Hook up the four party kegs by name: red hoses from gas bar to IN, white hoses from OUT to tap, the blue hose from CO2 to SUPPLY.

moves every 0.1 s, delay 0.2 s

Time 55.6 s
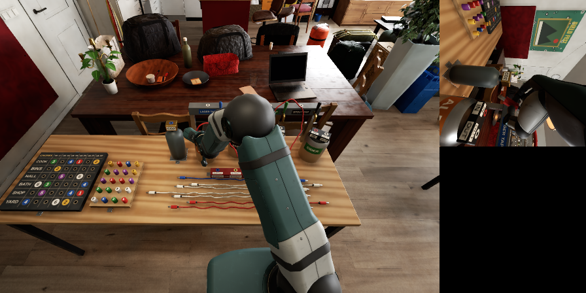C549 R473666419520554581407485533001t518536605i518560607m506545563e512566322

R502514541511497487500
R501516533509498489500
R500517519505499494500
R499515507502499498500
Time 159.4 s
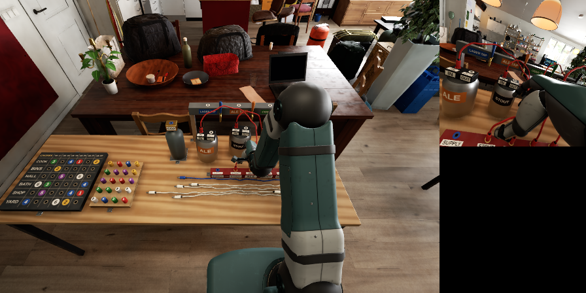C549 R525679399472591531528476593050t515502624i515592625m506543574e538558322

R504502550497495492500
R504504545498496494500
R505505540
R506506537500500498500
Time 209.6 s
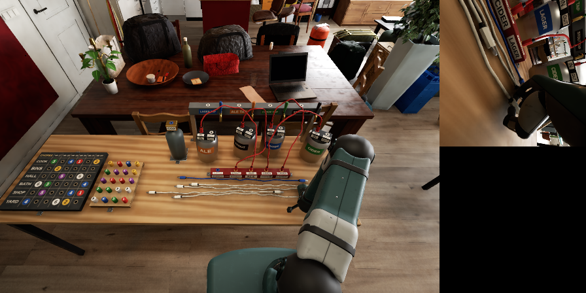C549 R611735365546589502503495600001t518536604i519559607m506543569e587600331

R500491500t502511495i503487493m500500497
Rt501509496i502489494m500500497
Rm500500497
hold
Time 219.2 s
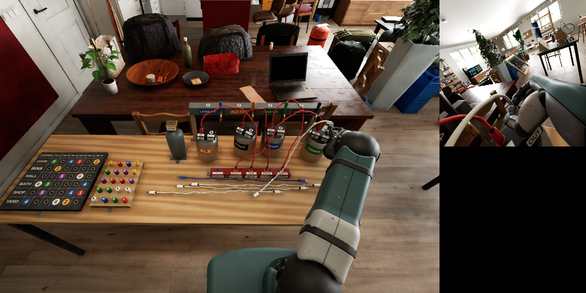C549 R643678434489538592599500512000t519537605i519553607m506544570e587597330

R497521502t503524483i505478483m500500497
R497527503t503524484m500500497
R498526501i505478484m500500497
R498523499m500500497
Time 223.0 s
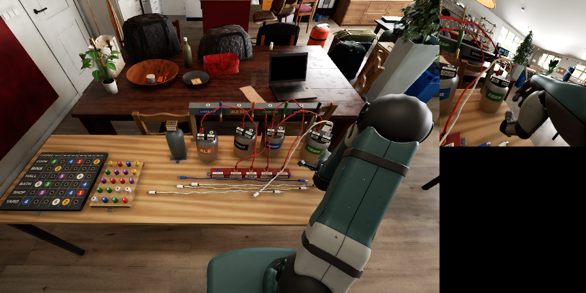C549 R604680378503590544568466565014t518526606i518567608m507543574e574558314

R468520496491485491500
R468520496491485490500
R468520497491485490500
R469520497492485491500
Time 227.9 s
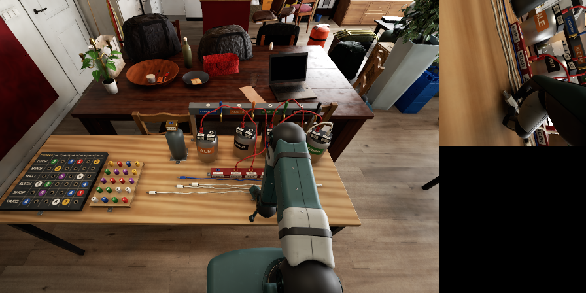C549 R551737366537590522458495591001t518536604i519559607m507544570e547601344

R500487500t502519489i504479486m500500497
R500489500t502515492i504482489m500500497
R500493500t501511494i502485492m500500497
Rt501509495i502487493m500500497
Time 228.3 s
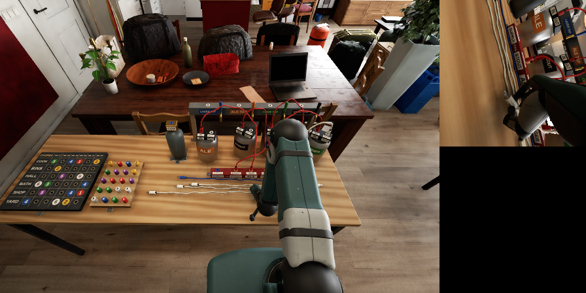C549 R551732366537590522458496590001t518536605i518560608m507544566e547597343

hold
hold
Rm500501499
hold
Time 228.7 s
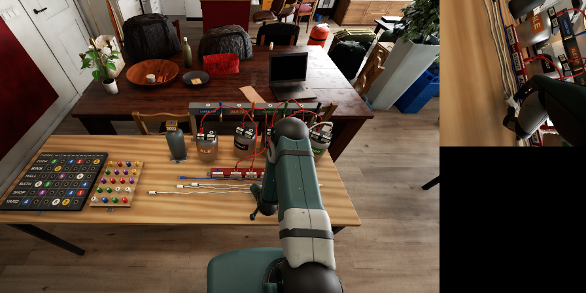C549 R551732366537590522458496591002t518535605i518559608m507544563e547596342

hold
R500492500501499499500
R500482500502498498500
R500467500504497497500
R500455499506495495500
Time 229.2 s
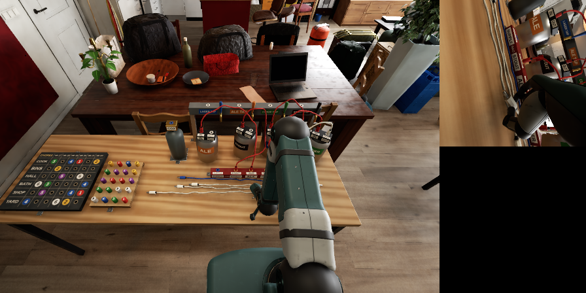C549 R551727366538589524456495590002t518535605i518559608m507545563e547593342

R501447501507494494500
R502444504507494493500t501513494i503486492
R503444508507495493500t502516492i504483490
R504444511507495493500t502518490i504481488
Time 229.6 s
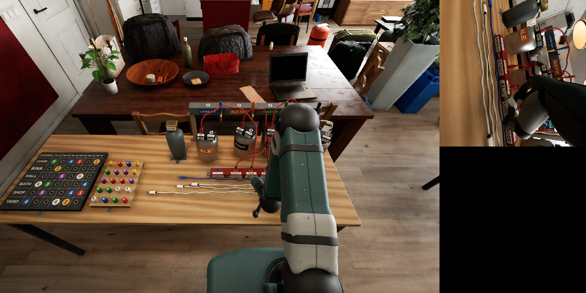C549 R551707367543583534449491586002t518535605i518559608m507545563e546576335

R505445514507496493500t503520488i505480486
R506446516507496492500t503522486i505478484
R507447517507496492500t503523486i505477483
R507447518507497492500
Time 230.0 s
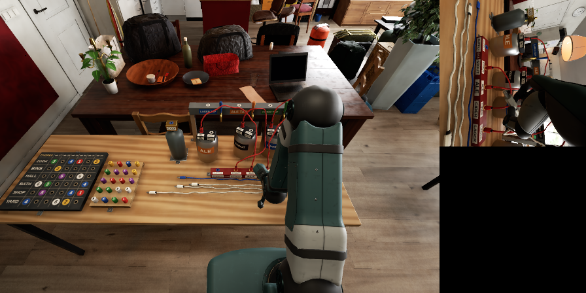C549 R553681374550573546442488581001t518535604i518559608m507545563e546557321

R508447520507497492500
R508448521507497492500
R508450526508497492500
R509454531508497491500
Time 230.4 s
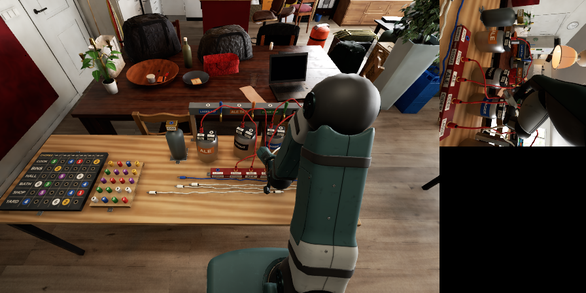C549 R556659383555562556437487577001t518536604i519559608m507545563e546544306

R510460537508498490500t502520488i504479485
R510465543508498490500t503522486i505477483
R510472548508498490500
R511479551508498490500
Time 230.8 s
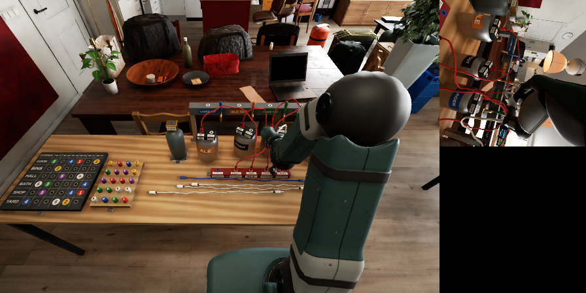C549 R560643397560549563433487574001t518536604i519559608m507545563e546541300

R511486554508499491500
R511491556507499491500
R511495556507499491500
R511498556507499491500
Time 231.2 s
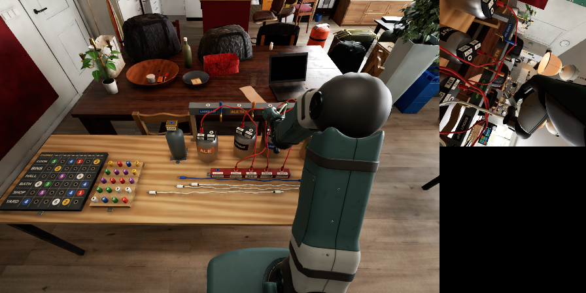C549 R565636419564534569430489571001t518536604i518559608m507545563e547547310

R510502557507499491500
R509505557507499491500
R508510557507499491500
R506515556507499491500
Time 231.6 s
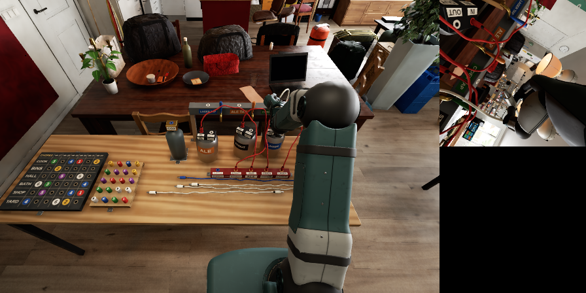C549 R570635443567519572428492569001t518536604i518559608m507545563e549561324

R505520553507499491500
R504523549506500491500
R502527536505500494500
R500529522503500496500
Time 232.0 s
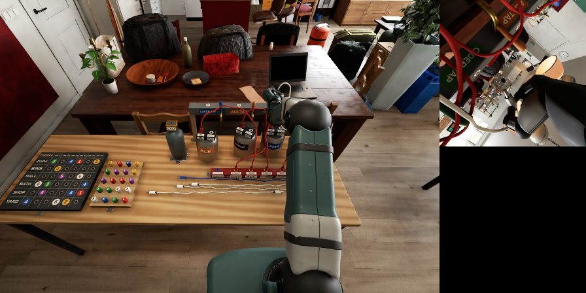C549 R573642467568502573427495568001t518536604i518559608m507545563e551583338

R498525510
R498519503
R498511500t502519489i505479485m500501499
R498505500t501515492i504482488m500501498
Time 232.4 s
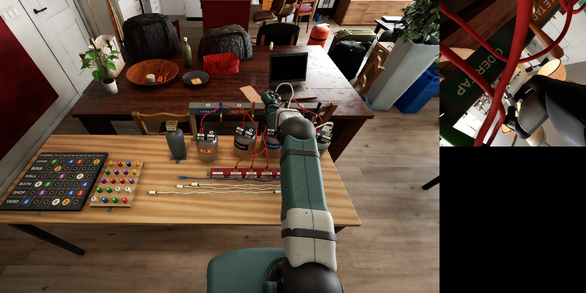C549 R573652471568499573427495568001t518536604i518559608m507545563e551597342

Rt501512495i503486492
R499501500500500500500t500509496i502488493
Rm500500501
hold
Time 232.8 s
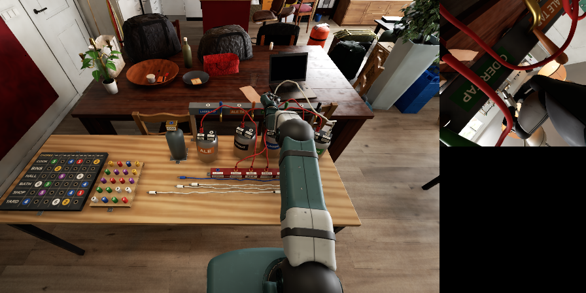C549 R573652471568499573427495568002t518535605i518559608m507546561e551598342

hold
hold
R501503499
R501507499
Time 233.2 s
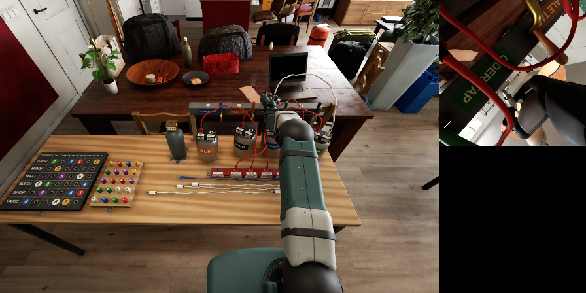C549 R573652471568499573427495568003t518535605i518559608m507546562e551598342

R500510499
R499509499
R499506499
R499503499t502511495i503487493
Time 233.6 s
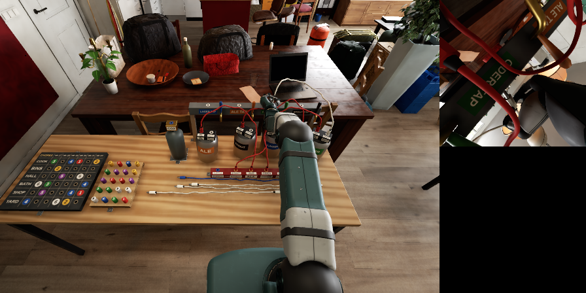C549 R573656471568499573427495568003t517535605i518559608m507546562e551600343

R498501498
R497500496
R496500494499500499500t501514494i499484490
R496501494t501516492i498482488
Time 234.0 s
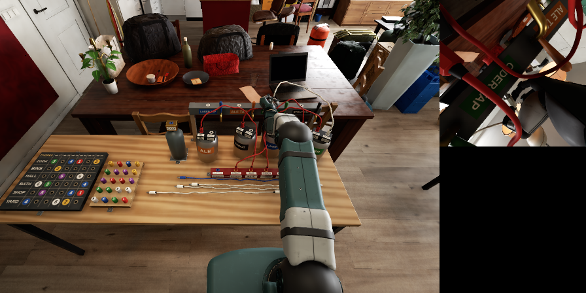C549 R572656470568499573427495568002t518536605i523559609m507546562e551600343

R496500494499499499500t502518490i499480485
R496501495t503520488i502477483
R497506496t504522486i503475481
R498510497t505523485i505475480
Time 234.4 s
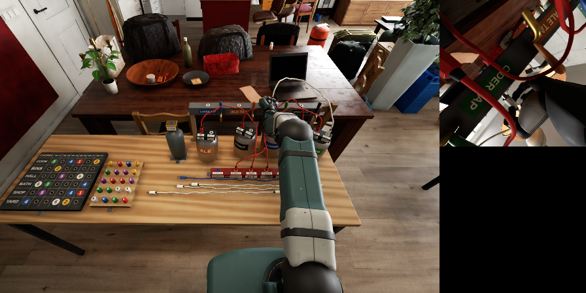C549 R570656468567499574426497567001t516536605i519560609m507546562e550597342

R499509498
R499508499
hold
hold
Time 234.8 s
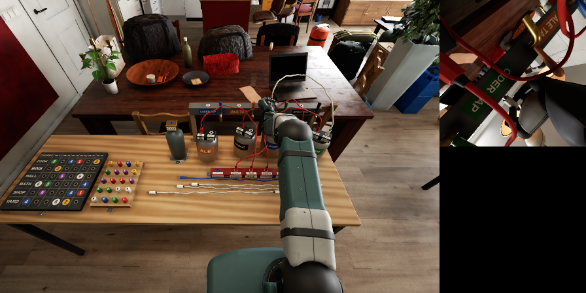C549 R570657469567498574426496567001t515537604i518560609m507546562e550598343

hold
R500506498501500499500
R500508498502500498500
hold
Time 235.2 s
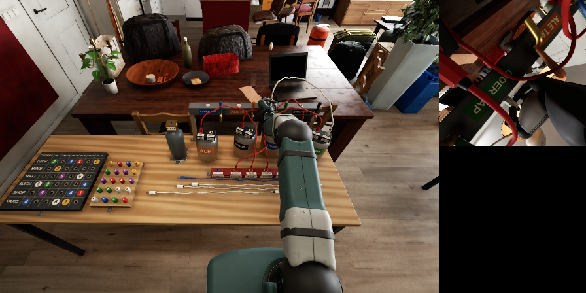C549 R570658468567497574426496567001t516537604i518560609m507546562e550599343

hold
R500507498
hold
hold
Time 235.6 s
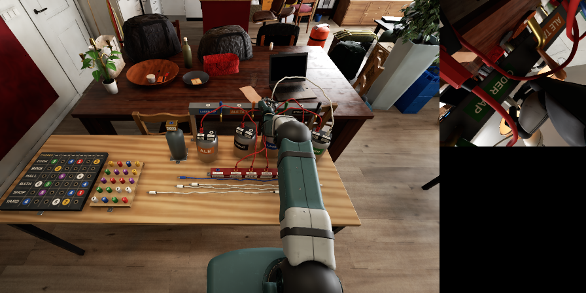C549 R571658468567496574426496567001t516537604i518560609m507546562e550600343

R500503499
R500500500499500501500t505519489i505478484m500499502
R500497500494500504500t503507497i502489492m500499506
R499495500489500508500t502495503i500502498m500498508
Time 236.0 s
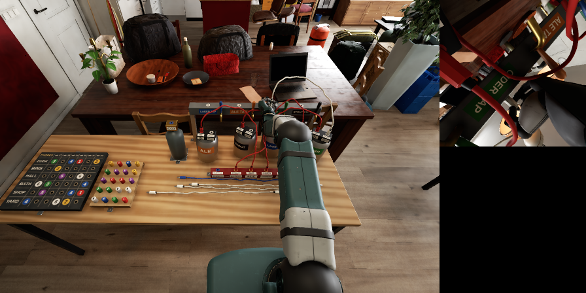C549 R571658468568497574426496567001t516537604i518560609m507545563e550599343

R498490500487500511500t501493502i500505499m500500506
R498487500486501511500t500493502i499505499m500500506
R499488500486502511500t500494501i500504500m500500505
R500493501487502511500t500498500i500501500
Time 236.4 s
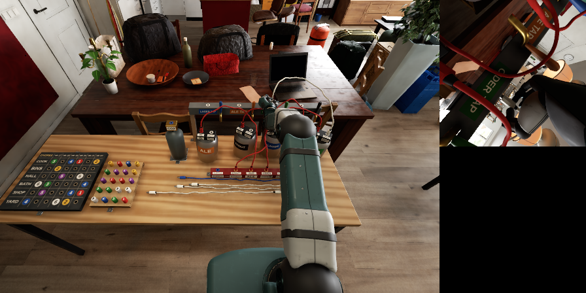C549 R570655468567518572427498568009t518530607i518564608m507544571e550590341

R500496501491502507500t500501499
hold
hold
hold
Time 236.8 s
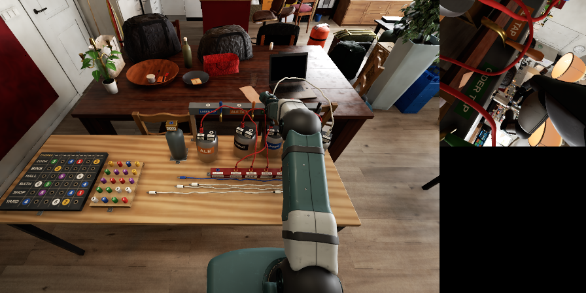C549 R570654468566534567428500570010t518529606i518565608m507544574e550586339

R501501501t500505500i500495500
hold
Ri501495500
Ri501495500
R500500500t500501500i501495500
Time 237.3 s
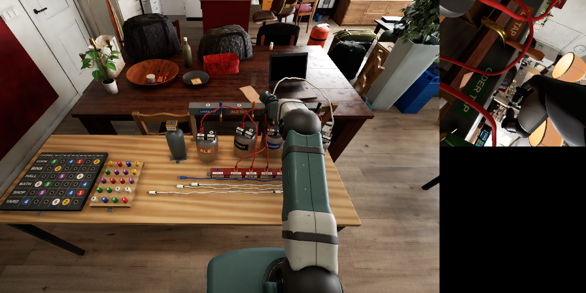C549 R570654468566534567428500570004t518533606i518561608m507544574e550586339

Rt500497500i500495500
Rt500496500i500495500
Rt500501499i500498499
R500501500t501512495i502491494m500500498
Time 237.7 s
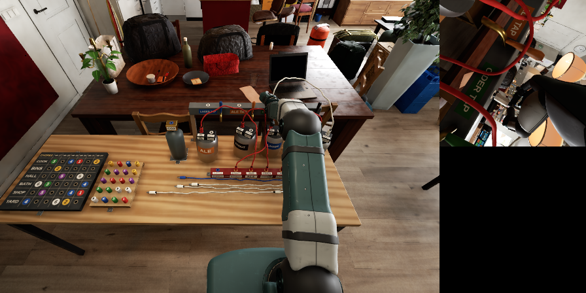C549 R570654468566534567428500570002t518533606i519556608m507544574e550586339

Rt503521489i504484488m500500497
R500503500t503522487i504482486m500500497
R500506500500500500500t503521487i504481486m500500497
R500511499t503523485i505479484m500500497
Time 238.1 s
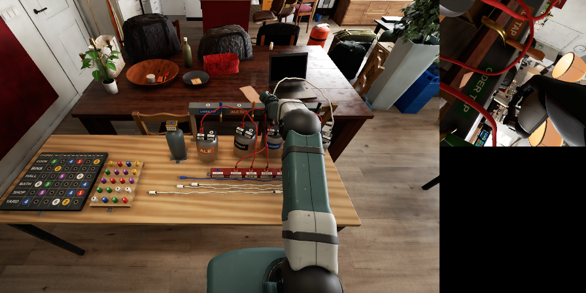C549 R570654469566533568428500570000t518537605i519553606m507544572e550587339

R500516499m500500497
R500523499m500500497
R501529500m500500497
R501528500i505478483m500500497
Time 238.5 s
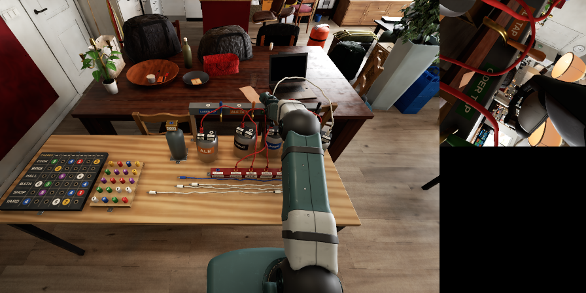C549 R570655469566533568428499570000t517538605i519554607m507544568e550588341

R501522498t505522485m500500497
R501515499i505477483m500500497
R501509500
R501508500m500501498
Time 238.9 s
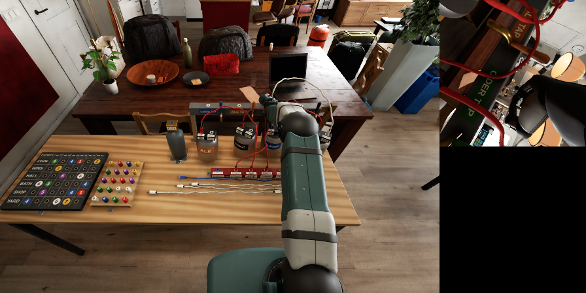C549 R570657469566533568429498570000t516538604i519554607m507544564e550589341

hold
hold
R500503500t505520487i505480485m500500501
R500498499t503508495i502492494m500499505
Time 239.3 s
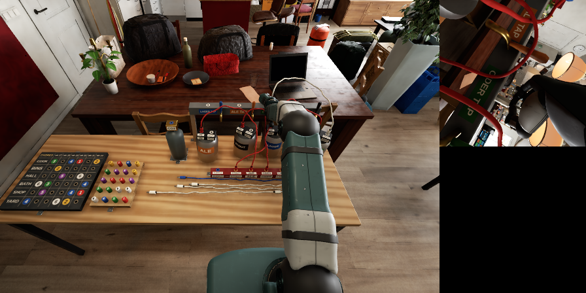C549 R570656469566533568428499570000t516538605i519554607m507545562e550588340

R498494494500500501500t501494501i499508499m499498508
R495489486500500502500t501489502i499514501m499500506
R491480472500500502500t500488501i496514500m500500506
R488473461499500502500t500491502i497508501m500500505
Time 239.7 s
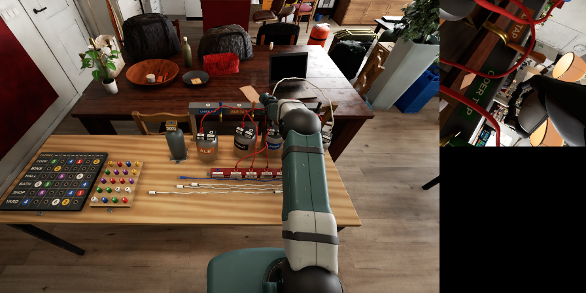C550 R569653464565535567428498570007t517531606i519563607m506544570e550584338

R487470456499499502500t500497500m500500504
R488471453i500499500
R489475449498500502500i500499500
R491481446497501505500
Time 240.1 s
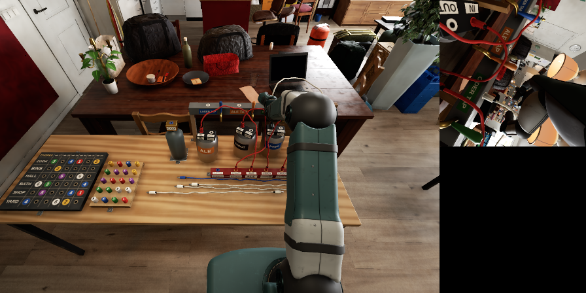C549 R564643449563537568428497569015t517526606i517568608m506543574e547564327

R493488444496502507500
R495494443495503509500
R496498442494504511500
R497499442494505511500
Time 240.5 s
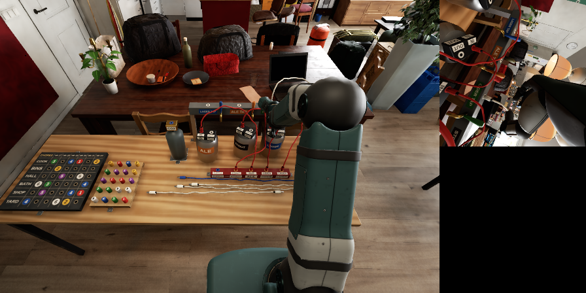C549 R560638426561546565429494571014t517526606i517568608m506544574e546548311

R498500442494505511500
R498503443494506511500
R499510445493507512500
R501518448493508513500
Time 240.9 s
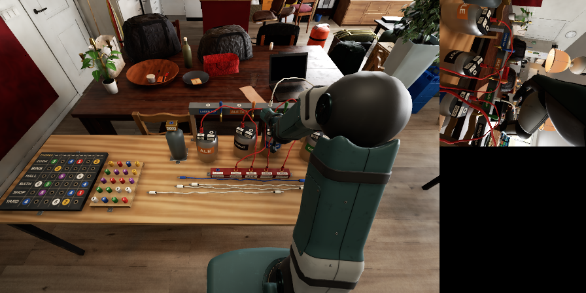C549 R558639399556561556437488577014t517526606i517568608m506544574e545538295

R505529455492510514500
R509540464492511514500
R512549476492511513500
R514553486493511511500
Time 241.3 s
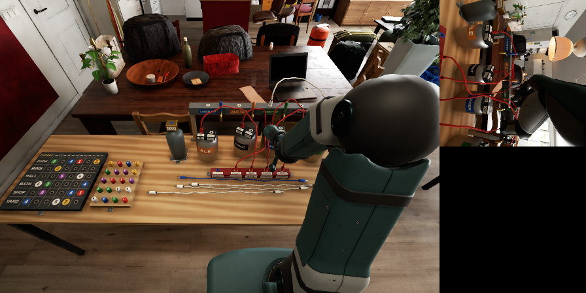C549 R560652381549577541451486586014t517526606i517568608m506544574e546537291

R515554492494511510500
R515555494494511510500
R515555494494511510500
R515555494494512510500
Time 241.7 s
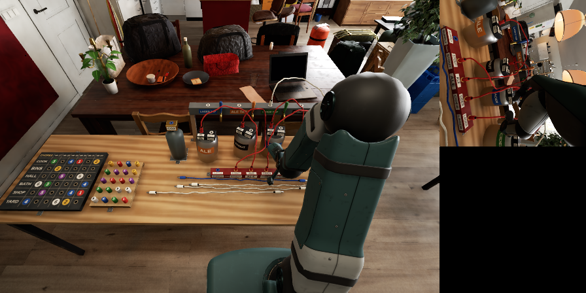C549 R565673377543586528465487593014t517526606i517568608m506544574e551546308

R515555493495512510500
R515555493495512509500
R514554494495512509500
R514553494496511509500
